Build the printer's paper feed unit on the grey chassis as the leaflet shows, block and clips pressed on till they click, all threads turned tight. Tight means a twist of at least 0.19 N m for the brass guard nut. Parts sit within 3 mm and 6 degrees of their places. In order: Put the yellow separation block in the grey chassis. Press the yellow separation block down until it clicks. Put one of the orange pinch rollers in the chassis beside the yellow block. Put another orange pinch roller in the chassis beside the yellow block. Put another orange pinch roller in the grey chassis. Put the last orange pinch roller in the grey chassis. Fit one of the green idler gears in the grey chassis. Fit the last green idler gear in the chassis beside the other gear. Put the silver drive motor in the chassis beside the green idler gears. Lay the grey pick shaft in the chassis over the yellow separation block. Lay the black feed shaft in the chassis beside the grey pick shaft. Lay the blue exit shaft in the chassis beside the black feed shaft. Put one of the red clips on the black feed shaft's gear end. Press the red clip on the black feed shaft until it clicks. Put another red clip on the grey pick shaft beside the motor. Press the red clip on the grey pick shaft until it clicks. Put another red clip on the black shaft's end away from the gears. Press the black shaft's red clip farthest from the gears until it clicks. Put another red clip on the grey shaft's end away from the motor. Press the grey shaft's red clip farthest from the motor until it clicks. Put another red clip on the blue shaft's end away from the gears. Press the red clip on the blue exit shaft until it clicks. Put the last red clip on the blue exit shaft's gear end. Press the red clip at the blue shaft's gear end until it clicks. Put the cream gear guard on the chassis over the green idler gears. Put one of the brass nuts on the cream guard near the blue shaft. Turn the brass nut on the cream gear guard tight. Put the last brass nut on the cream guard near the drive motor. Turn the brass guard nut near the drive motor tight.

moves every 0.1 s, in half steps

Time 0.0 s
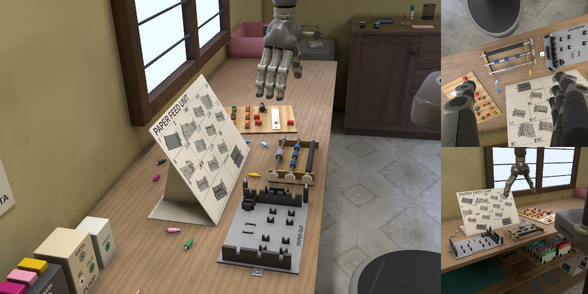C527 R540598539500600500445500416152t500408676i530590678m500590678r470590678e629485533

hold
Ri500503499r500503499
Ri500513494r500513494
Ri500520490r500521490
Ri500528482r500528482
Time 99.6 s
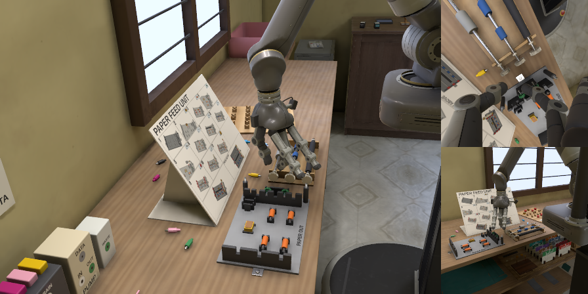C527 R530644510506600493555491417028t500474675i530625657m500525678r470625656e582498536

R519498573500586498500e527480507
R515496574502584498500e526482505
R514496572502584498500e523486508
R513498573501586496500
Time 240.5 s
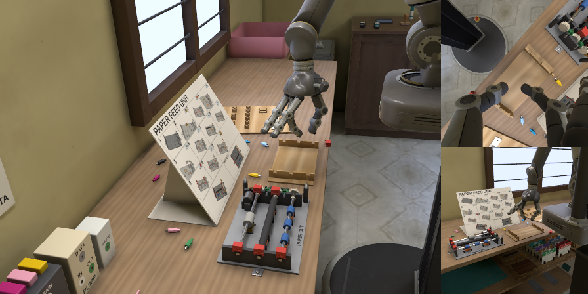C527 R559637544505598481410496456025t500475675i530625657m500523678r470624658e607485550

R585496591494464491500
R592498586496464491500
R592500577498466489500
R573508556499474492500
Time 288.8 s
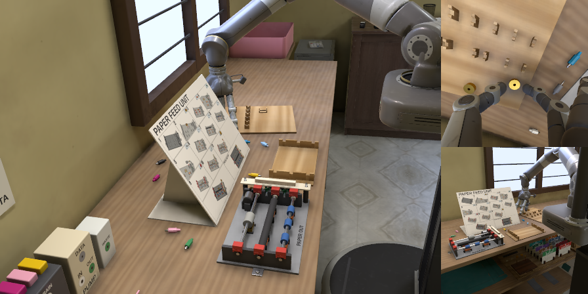C527 R491658613500600500518500402033t500471676i530625657m500527678r470625657e575536600

R500522498
R500510500
R500502500
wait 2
Rt500505500m500495500
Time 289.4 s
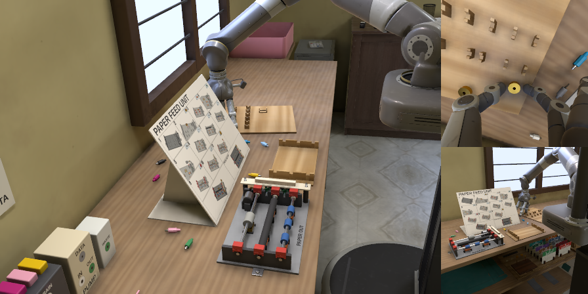C527 R492661613500600500518500402034t500471676i530625657m500527678r470625657e574538601

hold
hold
Rt500505500m500495500
Rt500505500m500496500
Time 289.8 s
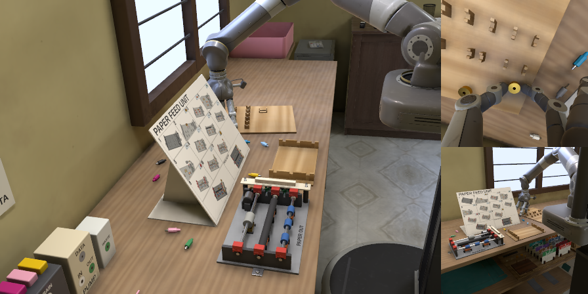C527 R492661613500600500518500402024t500475676i530625657m500523678r470625657e574538601

Rt500505500m500495500
Rt500501499m500497499r500499501
Rt500503498i500496503m500493497r500494505
R500496500i500493506m500492497r500493506
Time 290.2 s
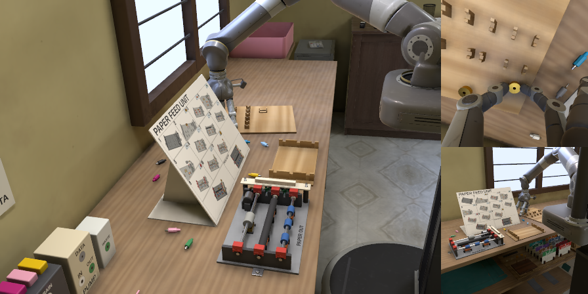C527 R492661613500600500518500402021t500477676i530625657m500521678r470624657e574538601

R500488500t500506498i500493506r500493506
R500474500i500492506r500492506
R500458500i500492506r500492506
R500460500i500492506m500493498r500492506
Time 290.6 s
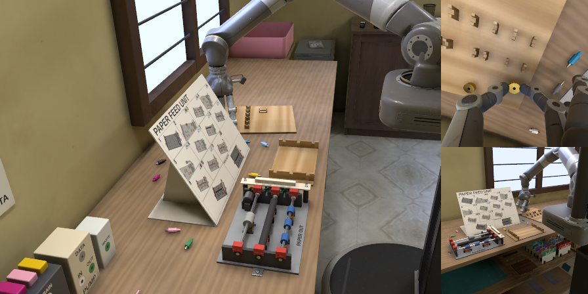C527 R491655613499600500518500402020t500477675i530614665m500520678r470614666e575535600

Ri500492505r500492505
R500496500i500493505r500494504
R500500500
Rt500505499i500496502r500496502
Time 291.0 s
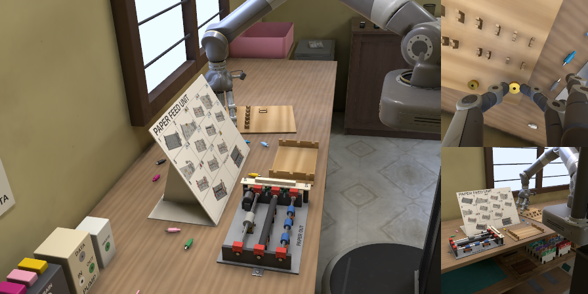C527 R491653613500600500518500402020t500477675i530607671m500521678r470607671e576533600

R514494501500498500500i500499500
R536486500500494500500
R561474499500492500500i500498501r500497501e552456515
R583466493498490500500i500496502r500497501e567440512
